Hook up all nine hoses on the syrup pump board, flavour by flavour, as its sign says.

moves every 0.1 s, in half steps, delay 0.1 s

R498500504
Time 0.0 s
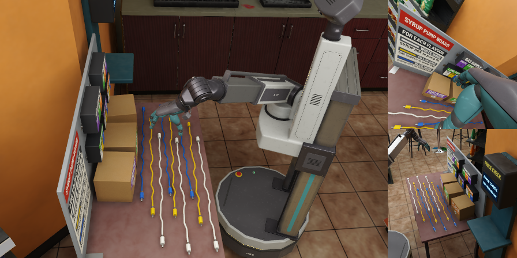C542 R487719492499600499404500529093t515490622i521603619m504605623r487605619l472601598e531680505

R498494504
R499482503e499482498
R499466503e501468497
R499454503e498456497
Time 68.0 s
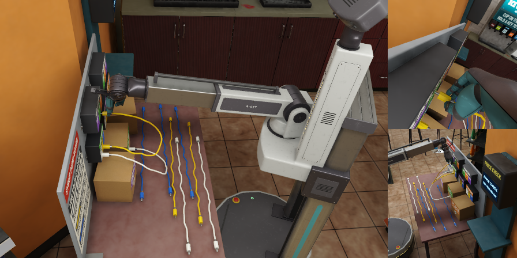C542 R423740541476597491492508599010t515532623i523558622m506556624r492529564l483531556e465696522

Rt505520492i499494498m499488495
R497500502t505522491i499493498m499488494
Rt505525489i499490497m499485493
R491500501499500503500t507535482i498485495m499480489
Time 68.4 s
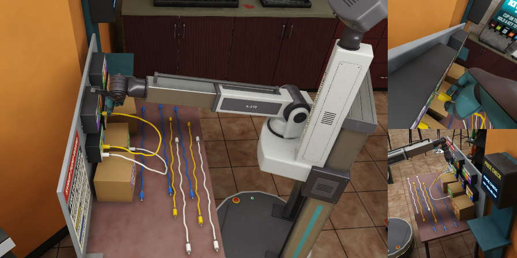C542 R423740541476597491492508599010t515533622i524558622m506556624r492529564l483531556e465696522

R486502500499500506500t505536481i497483494
R482502497t504538480i496482493m495479488
R476502496499500503500m497478488
R474504493
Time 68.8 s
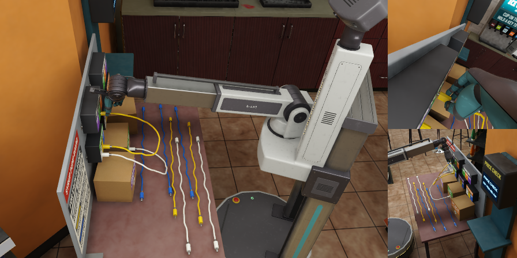C542 R421740541473596491492508599008t514533622i525556621m507556624r492529564l483531556e464696522

R477504493t506539479i495483493m497476488
R480504494
hold
hold
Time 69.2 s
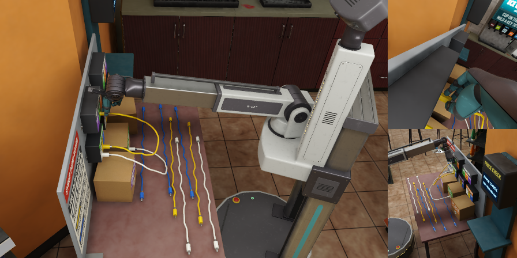C542 R420740541473596491493507599006t512533623i528552620m506555625r492529564l483531556e462696521

hold
hold
R488506496t507537482i493489496m498478488
R494504499t507534484i493490496m498480489
R499504503t506532486i493491497m498481490
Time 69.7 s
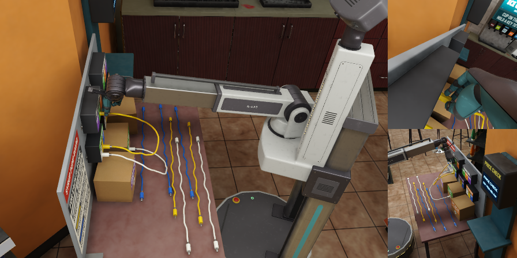C542 R420740541473596491493507599007t513533623i527553621m506555625r492529564l483531556e462696521

R505504504t505531486
R505502504t504530487i497491497m498483491
R502502503
Rt503530487i498492497m497484492
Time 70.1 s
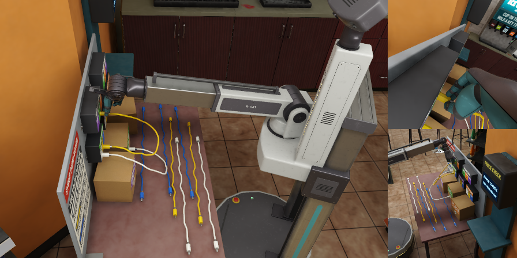C542 R421740541472596491492508599007t514532623i524553621m506555625r492529564l483531556e465696522

Rt504529489i497492497m499483492
Rt503523492i498494498m498486494l501500502
Rt501518495i499497499m497489496r499500500l500500502
Rt501515495i500499500m500492496r499500502
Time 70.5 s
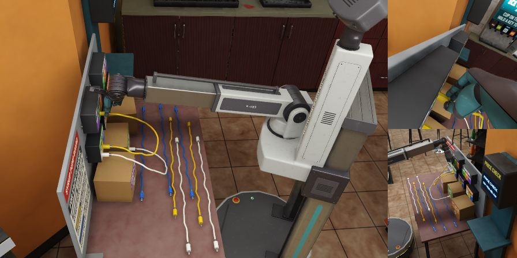C542 R421740541472596490492508599008t514531624i523553621m505555625r492529564l483531557e465696522

Rt501507496i501506501m502501497r499499505l500500508
Rt501500498i501512502m500509498r500501509l500501508
Rt500497498i501512502m500513499r500501507l500501510
Ri500509501m499511499r500501504
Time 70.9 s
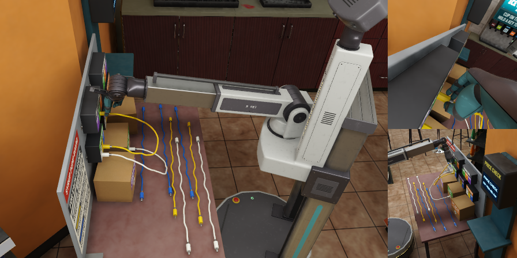C542 R421740541473596490492508599018t515530622i524563623m507562624r492529573l483532565e465696522

Rt500498499i500504500m500505499r500501503l500501505
Rr500501503l500501504
Rl500501502
Rl500500502
Ri500499500
